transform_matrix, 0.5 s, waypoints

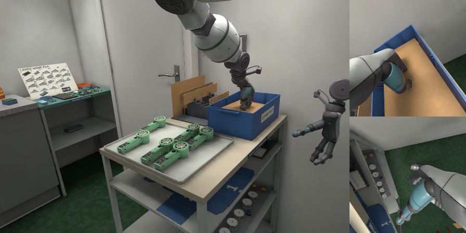R 302 -120 789, 39 72 -58, -41 -42 -81, 119, tips 21 -14 152, 30 130 154, 6 130 155. L 582 -88 892, -5 20 -98, -30 93 20, 5, tips 22 -41 151, 23 -78 154, 9 -54 89. Base. Camera -59 763 1237, 78 -54 -33, -58 -81 -7
right matrix: 0.825 -0.412 0.387 0.302 -0.549 -0.423 0.721 -0.120 -0.134 -0.807 -0.575 0.789; gripper: 0.119; thumb: 0.021 -0.014 0.152; index: 0.030 0.130 0.154; middle: 0.006 0.130 0.155
left matrix: -0.952 -0.302 -0.054 0.582 -0.306 0.931 0.196 -0.088 -0.009 0.204 -0.979 0.892; gripper: 0.005; thumb: 0.022 -0.041 0.151; index: 0.023 -0.078 0.154; middle: 0.009 -0.054 0.089
base: 0.000 0.000 0.000

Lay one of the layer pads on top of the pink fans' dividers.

left matrix: -0.952 -0.302 -0.054 0.582 -0.306 0.932 0.193 -0.088 -0.008 0.200 -0.980 0.894; gripper: 0.045; thumb: 0.020 -0.010 0.154; index: 0.021 -0.100 0.155; middle: 0.009 -0.054 0.093
